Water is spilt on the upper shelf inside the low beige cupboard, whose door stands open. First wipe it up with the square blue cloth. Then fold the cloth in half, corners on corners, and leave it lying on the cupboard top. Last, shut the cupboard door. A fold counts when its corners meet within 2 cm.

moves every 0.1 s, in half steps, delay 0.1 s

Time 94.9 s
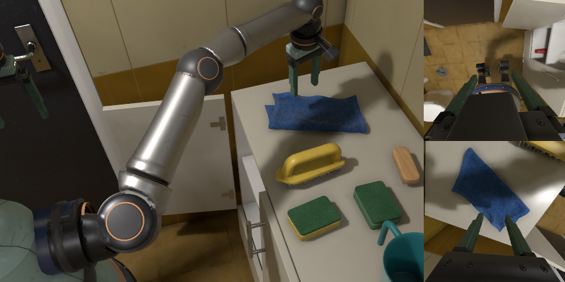C548 R538690457504600504411506454054e481631409 L385655411500600500598500521080e324607376

R509508484498536506510
R509510484498536506500
R509510484499534504508
R509514482499534504500
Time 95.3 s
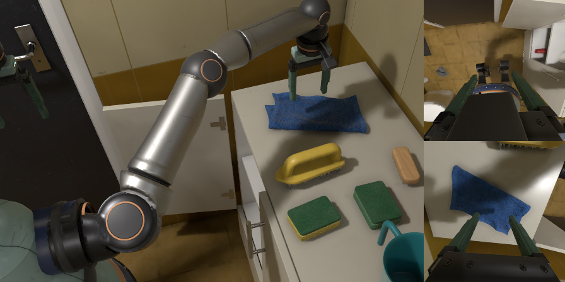C548 R540692453502600502402502480073e482632408 L385655411500600500598500521080e324607376

R509522482499536504500
R508536480499536504500
R506546481499532502503
R501548486500524500500
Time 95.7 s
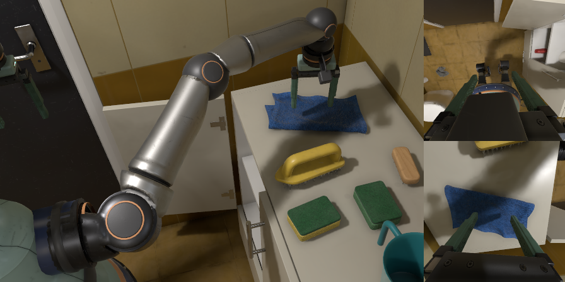C548 R542699449500600501400500507079e483634409 L385655411500600500598500521080e324607376

R502542490500516500500
R499530491e497502501
R498520488e496494500
R495508485500496500500e489488500
